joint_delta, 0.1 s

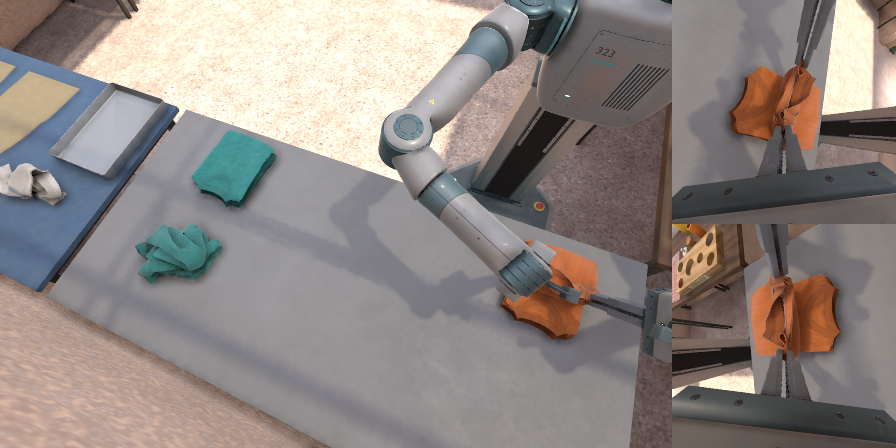R joints 87 25 -94 88 118 -80 -10, 550 -21 129, -41 31 -86, 83 -27 -49, 7. L joints 96 39 -109 91 129 -71 -23, 564 142 131, -36 -42 -83, -80 -32 51, 6. Torso joints 692. Base. Camera 933 -312 979, -35 -21 -91, -39 92 -6

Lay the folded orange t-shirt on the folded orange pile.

R483479497438510479479501 L481469495439512473499498 B500500500
